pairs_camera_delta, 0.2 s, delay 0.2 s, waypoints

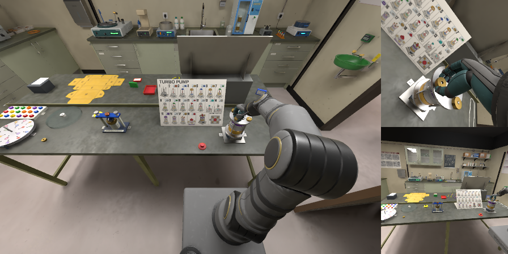R 248 -47 677, -1 62 79, -10 -78 61, 20, tips 12 24 104, 20 56 105, 5 56 105. Base. Head 0 50. Camera 687, 0 -64 -77

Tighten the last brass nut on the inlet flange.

position x=+0 y=+0 z=+0 rotation rx=+0.3 ry=+21.6 rz=+24.9 grip=-15 thumb thumb_x=+2 thumb_y=+14 thumb_z=-4 index index_x=-1 index_y=-6 index_z=-1 middle middle_x=+0 middle_y=-8 middle_z=-3 | base forward=+0 left=+0 turn_left=+0.0 | head pan=+0.6 tilt=+0.0
